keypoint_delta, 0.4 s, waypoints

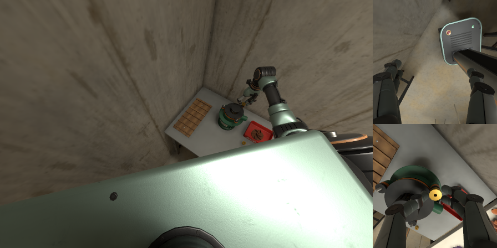R 373 667 473, 0 100 -1, 99 0 14, 24, tips 0 -21 145, 12 21 146, -12 20 146. L -273 813 -107, 0 100 0, 100 0 -4, 126, tips 0 75 146, 12 -74 147, -12 -74 147. Base. Camera 867, 0 90 44, 100 0 0

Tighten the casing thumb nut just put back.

R500499498523500462480500537t500497501i500501500m500502501 L500500500t500500500i500500500m500500500 B500500500
